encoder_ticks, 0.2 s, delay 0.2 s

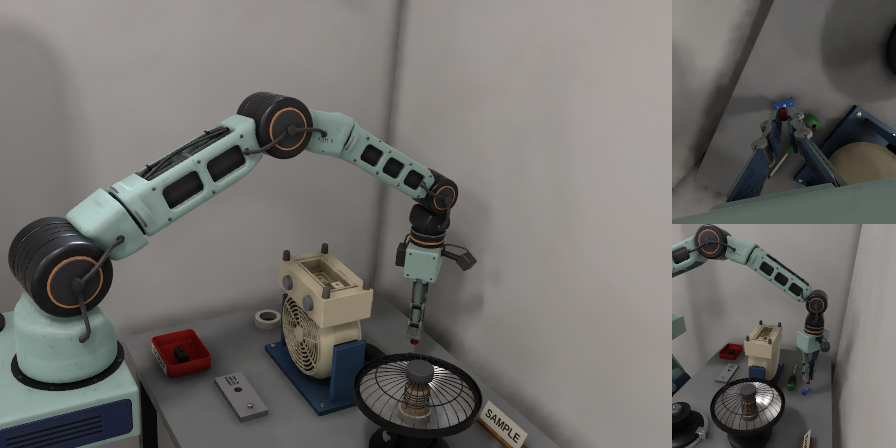R joints -9 60 -9 62 9 59 44, 673 57 87, 0 1 -100, -69 -72 -1, 11. Torso joints 349. Base. Camera -111 -945 841, 47 79 -40, 87 -48 7
1942,2727,1948,2748,2155,2723,2546,11,349,0,0,2048

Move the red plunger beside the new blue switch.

1941,2755,1951,2754,2158,2689,2546,8,349,0,0,2048
